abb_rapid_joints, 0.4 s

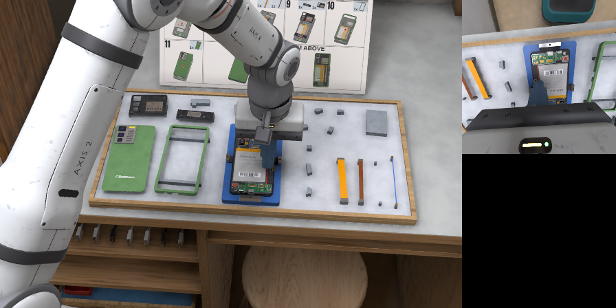R joints 27 38 105 0 37 -33, 532 -241 45, 0 0 -100, -11 99 0, 0. Torso joints 535. Base. Camera -281 -346 912, 68 14 -72, 19 -98 -1
MoveAbsJ [27.0,37.5,105.0,-0.1,37.4,-33.4], vmax, fine, tool0;
g_MoveTo 0.0;
Set_torso [534.9];
Set_base [0.0,0.0,0.0];

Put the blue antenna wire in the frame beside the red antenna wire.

MoveAbsJ [31.8,38.4,98.6,-0.1,42.8,-38.2], vmax, fine, tool0;
g_MoveTo 14.4;
